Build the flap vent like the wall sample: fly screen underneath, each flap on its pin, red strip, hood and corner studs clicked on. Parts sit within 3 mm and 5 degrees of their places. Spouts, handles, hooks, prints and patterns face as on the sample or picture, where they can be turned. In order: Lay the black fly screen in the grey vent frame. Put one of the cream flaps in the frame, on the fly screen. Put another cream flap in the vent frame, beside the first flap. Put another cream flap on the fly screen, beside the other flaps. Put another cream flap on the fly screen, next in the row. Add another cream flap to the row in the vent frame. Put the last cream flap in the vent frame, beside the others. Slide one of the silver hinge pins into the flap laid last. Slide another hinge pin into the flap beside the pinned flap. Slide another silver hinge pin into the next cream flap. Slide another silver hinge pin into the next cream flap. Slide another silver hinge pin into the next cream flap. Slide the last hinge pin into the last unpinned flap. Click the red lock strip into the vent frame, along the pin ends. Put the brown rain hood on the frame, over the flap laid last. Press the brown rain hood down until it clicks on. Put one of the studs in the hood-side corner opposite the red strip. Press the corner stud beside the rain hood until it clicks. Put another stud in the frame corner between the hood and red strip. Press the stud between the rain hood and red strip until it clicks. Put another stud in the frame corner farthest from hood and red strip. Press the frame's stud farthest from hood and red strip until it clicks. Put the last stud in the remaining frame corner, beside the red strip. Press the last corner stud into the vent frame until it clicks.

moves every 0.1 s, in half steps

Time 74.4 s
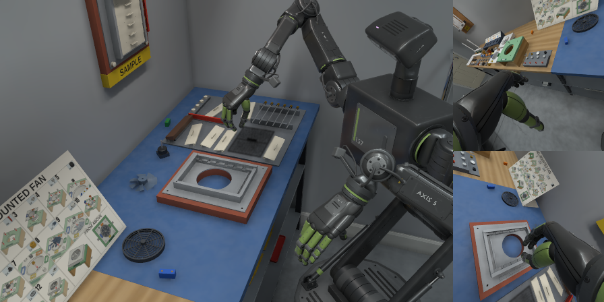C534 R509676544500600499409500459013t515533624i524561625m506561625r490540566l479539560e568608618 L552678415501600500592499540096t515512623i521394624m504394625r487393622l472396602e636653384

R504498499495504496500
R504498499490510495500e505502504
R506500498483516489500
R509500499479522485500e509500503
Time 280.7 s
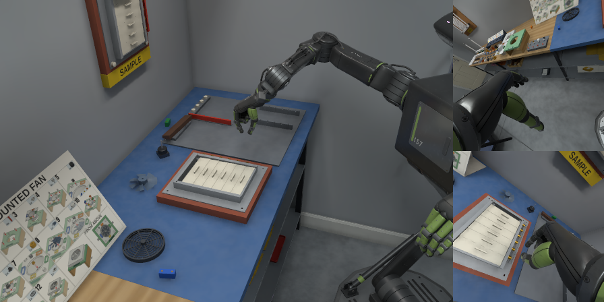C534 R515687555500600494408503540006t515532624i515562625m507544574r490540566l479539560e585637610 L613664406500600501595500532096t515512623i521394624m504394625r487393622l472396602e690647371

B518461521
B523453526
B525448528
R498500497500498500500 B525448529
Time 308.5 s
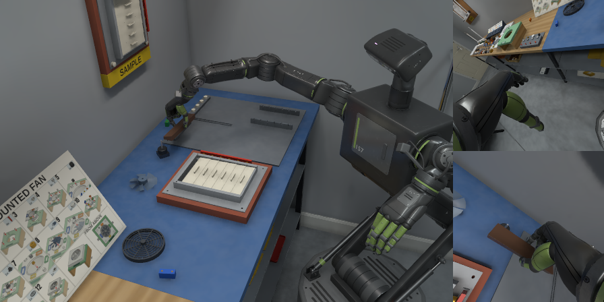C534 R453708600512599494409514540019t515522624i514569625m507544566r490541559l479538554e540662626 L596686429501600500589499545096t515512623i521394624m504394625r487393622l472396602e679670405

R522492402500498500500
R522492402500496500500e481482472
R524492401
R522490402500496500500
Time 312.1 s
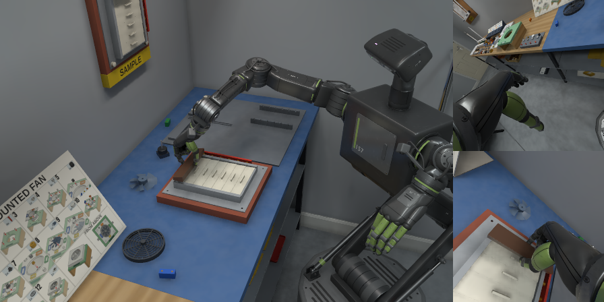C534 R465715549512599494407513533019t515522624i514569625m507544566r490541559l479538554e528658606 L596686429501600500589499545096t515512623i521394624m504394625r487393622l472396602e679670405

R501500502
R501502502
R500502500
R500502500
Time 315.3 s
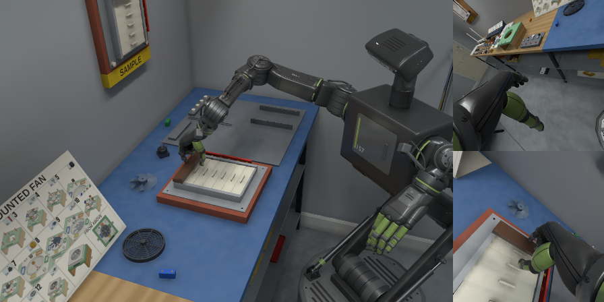C534 R470713547507600496407508537028t515517624i514576625m506544574r490540566l479539560e529656606 L597686429500600500589500545096t515512623i521394624m504394625r487393622l472396602e679670405

R503538501i501500501
R503542501
R504544502
R504544502i502501502
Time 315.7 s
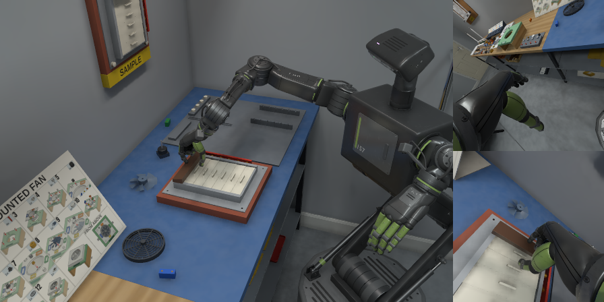C534 R470713547504600496407506537028t515517624i514576624m506544574r490540566l479539560e529657606 L597686429500600500589500545096t515512623i521394624m504394625r487393622l472396602e679670405

R504538502
R503532501
R503522501
R503512501i502502502
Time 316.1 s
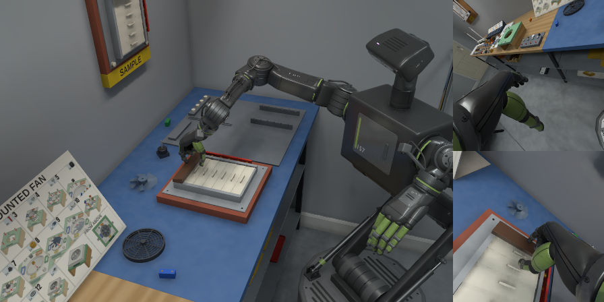C534 R470713547505600496407506537028t515517624i515576625m506544574r490540566l479539560e529657606 L597686429500600500589500545096t515512623i521394624m504394625r487393622l472396602e678670405

R503504501
R503498501
Ri501501500
R500500500
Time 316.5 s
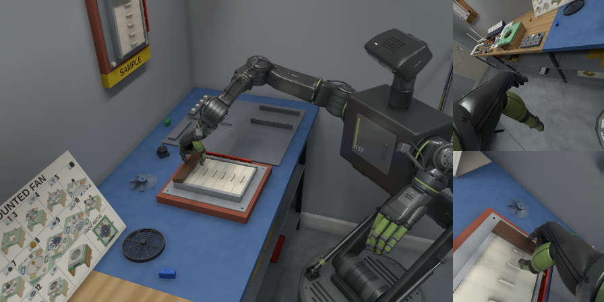C534 R470712547509600496407509537028t515517624i516577627m506544574r490540566l479539560e529656606 L596686429501600500589499545096t515512623i521394624m504394625r487393622l472396602e679670405

Ri500500499
hold
R500496500t500505500i499493499
R500482500i499494499
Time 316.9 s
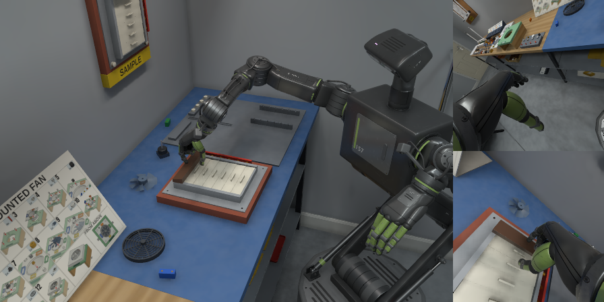C534 R470712547509599496407510536027t515518624i516576626m506544574r490540566l479539560e529656606 L596686429501600500589499545096t515512623i521394624m504394625r487393622l472396602e679670405

R500466507t500505500i499494500e507480503
R500460536503500501500t500504500i500495500e513484520
R496466567506500501500t500504500i500495500e520498542
R494486590507500500500t500501500i500498500e526508555
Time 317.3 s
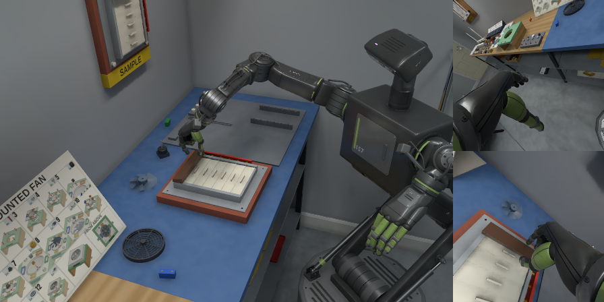C534 R470705555509600498407509537017t515524624i515569626m506544574r490540566l479539560e531654611 L596686429501600500589499545096t515512623i521394624m504394625r487393622l472396602e679670405

R493502600507498500500t500506499i500493499m500500499r500500499l500500499e529516560
R493508603507498500500t500501500i500499500m500500501r499500500l501500500e530520557
R493508603509500499500t500508498i501492498m500500499r500500499l500500499e533522555
R493508603510500501500t500499500i500502500m500500501r500500501l500500501e536520551
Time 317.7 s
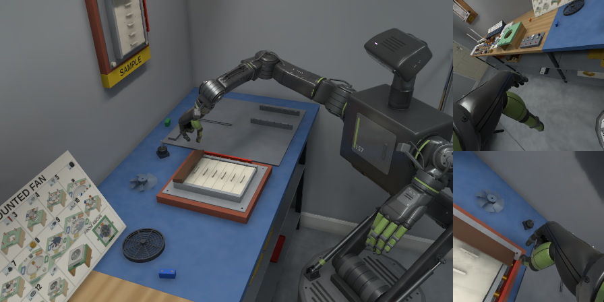C534 R468707577509599504407507536012t515528624i516565625m506543574r490540565l479539559e538658623 L596686429501600500589499545096t515512623i521394624m504394625r487393622l472396602e679670405

R493508603508500502500
R493508603507500500500
R493508603509500499500
R493510603510500501500
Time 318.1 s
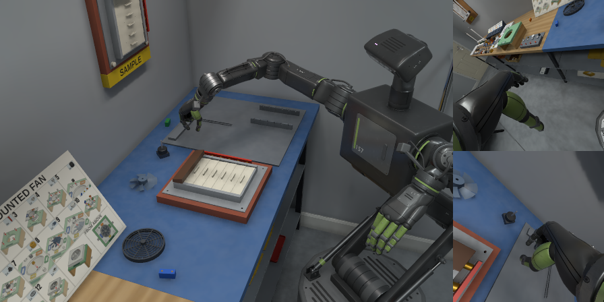C534 R466709600509599510407505537014t515526624i516567625m506544575r490540566l478539560e545663633 L596686429501600500589499545096t515512623i521394624m504394625r487393622l472396602e679670405

R495510601508500502500
R493508603508500502500
R493508603508500502500
R493508600509500499500
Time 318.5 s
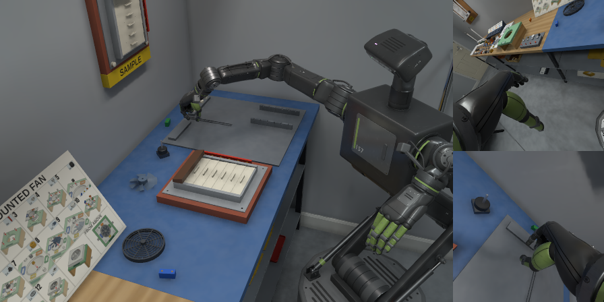C534 R464711623508598516407502537014t515526624i516567625m506544575r490540566l478539560e552669639 L596686429501600500589499545096t515512623i521394624m504394625r487393622l472396602e679670405

R493508600509500499500
R492508601508500502500
R493510603508500502500
R493510600508500502500
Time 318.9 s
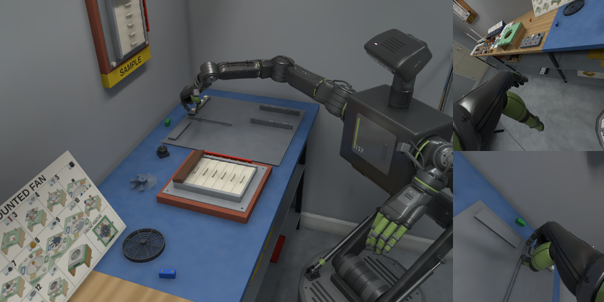C534 R462714645509597521407500537014t515526624i516567625m506544575r490540566l478539560e556671642 L596686429501600500589500545096t515512623i521394624m504394625r487393622l472396602e679670405

R492510598510500501500
R494514593510498501500
R494518583507498500500
R497524557
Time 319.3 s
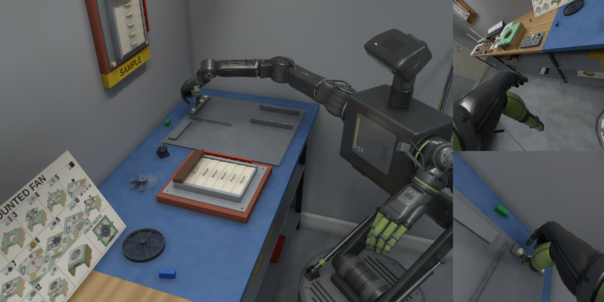C534 R461717666509596527407498536014t515526624i516567625m506544575r490540566l478539560e555672642 L596686429501600500589500545096t515512623i521394624m504394625r487393622l472396602e679670405

R498526530504500502500
R499516510
hold
hold
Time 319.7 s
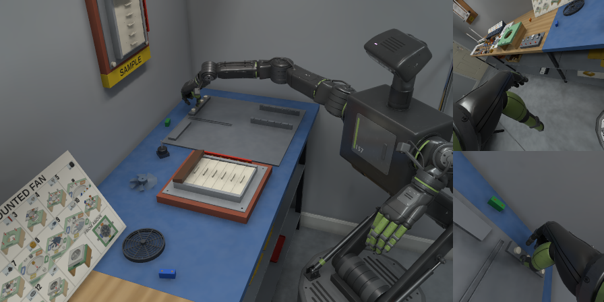C534 R460721671508596528407497536014t515526624i516567625m506544575r490540566l478539560e555672642 L596686429501600500589500545096t515512623i521394624m504394625r487393622l472396602e679670405

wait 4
R499498496
hold
hold
hold
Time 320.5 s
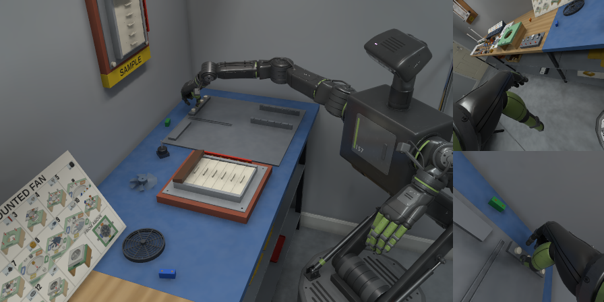C534 R460721670508596528407497536014t515526624i516567625m506544575r490540566l478539560e555672642 L596686429501600500589499545096t515512623i521394624m504394625r487393622l472396602e679670405

R499510498
R499524498
R500526500
R500518500
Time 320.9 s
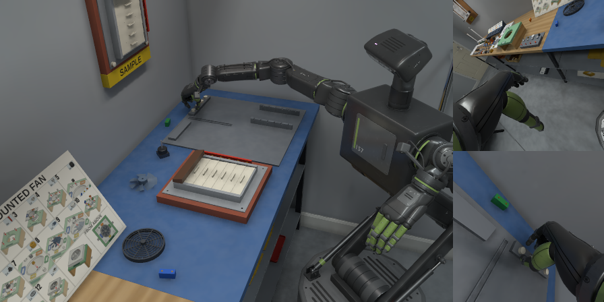C534 R460726670508596528407497536014t515526624i516567625m506544575r490540566l478539560e555673641 L596686429501600500589500545096t515512623i521394624m504394625r487393622l472396602e679670405

R501508497
R501502497
R502500499
hold
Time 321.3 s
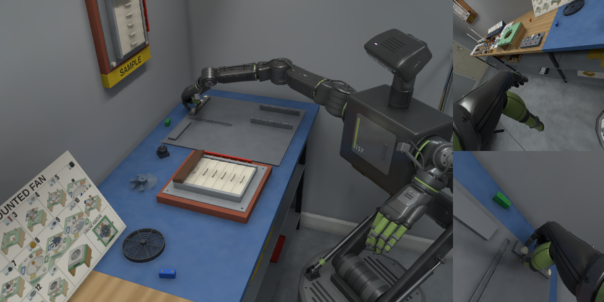C534 R460727670508596528407497536014t515526624i516567625m506544575r490540566l478539560e554673641 L596686429501600500589500545096t515512623i521394624m504394625r487393622l472396602e679670405

hold
Rt500504500i500496500
hold
hold
Rt500503500i500496500
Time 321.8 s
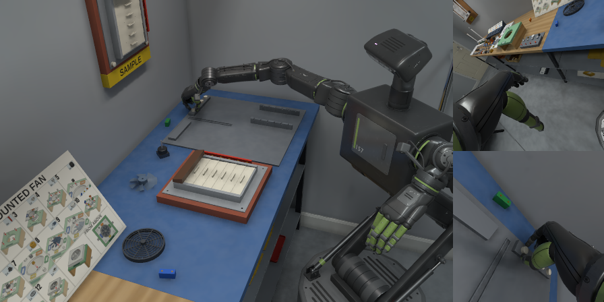C534 R460727670508596528407497536009t515530624i516563625m506544575r490540566l478539560e554673641 L596686429501600500589499545096t515512623i521394624m504394625r487393622l472396602e679670405

Rt500503500i500496500
Ri500496500
Rt500501500i500498500l500500499
Rt500505498i501495498m500500498r500500498l500500498
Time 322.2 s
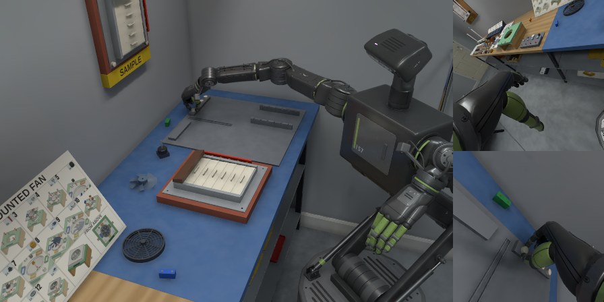C534 R460727670508596528407497536007t515531624i515561626m506544575r490540566l478539560e554673641 L596686429501600500589500545096t515512623i521394624m504394625r487393622l472396602e679670405

Rt501509497i502491496m500500497r500500497l501500497
Ri501491497m500500497r500500497
Rt501510498m500500497r500500497l501501497
Ri501491498m500500497r500500497
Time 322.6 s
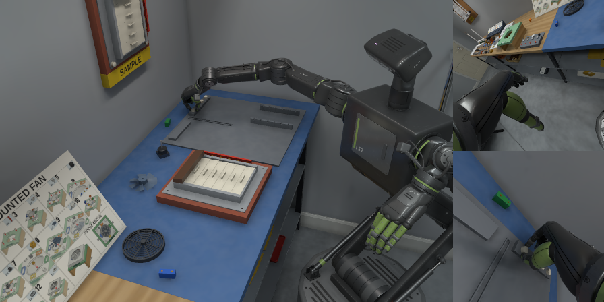C534 R460727670508596528407497536005t516532624i516560625m506544571r490540563l479539557e554673641 L596686429501600500589499545096t515512623i521394624m504394625r487393622l472396602e679670405

Rm500500497r500500497l501500498
Ri502490497m500500497r500500497l500500498
Rm500500497l500500498
R501488497m500500497r500501497l500500498
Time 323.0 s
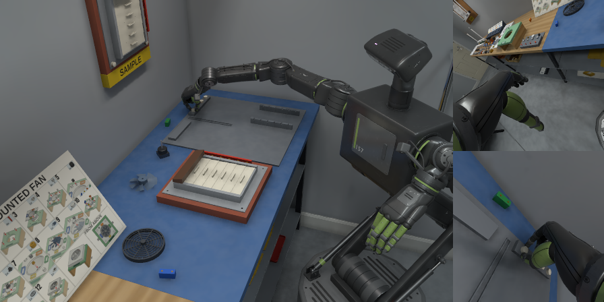C534 R460727670508596528407497536005t515532624i516560625m506544568r490540559l479540554e554673641 L596686429501600500589500545096t515512623i521394624m504394625r487393622l472396602e679670405

R501472497m500500497l500501498
R498458482
R497452454t501510497m500500497r499501499l500501499
R495458427500498500500
